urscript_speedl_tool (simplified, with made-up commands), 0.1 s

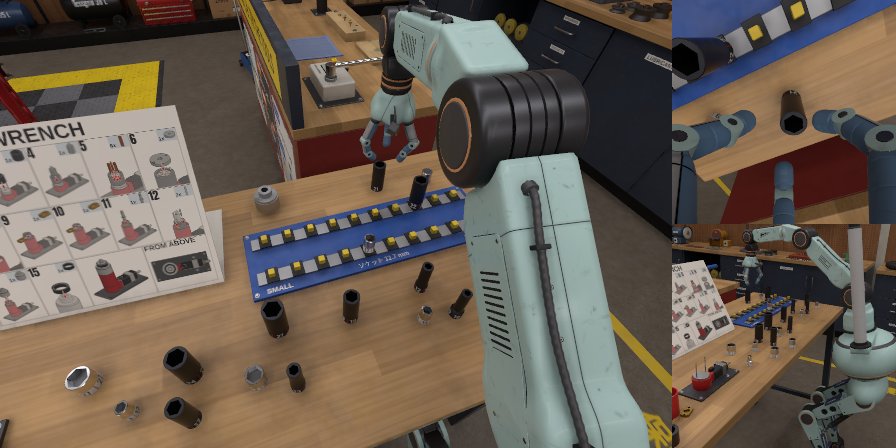R 118 449 615, 0 100 1, -80 0 59, 55, tips 0 -35 146, 31 18 146, -31 18 147. Base. Camera 565, 0 75 66, 100 0 0

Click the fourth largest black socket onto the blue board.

speedl(in_tool([-0.016, 0.023, 0.068, -0.01, -0.03, -0.11]), a=5)
rq_move(156)
set_thumb([0.000, 0.000, 0.000])
set_index([0.000, 0.000, 0.000])
set_middle([0.000, 0.000, 0.000])
set_base([0.000, 0.000, 0.00])
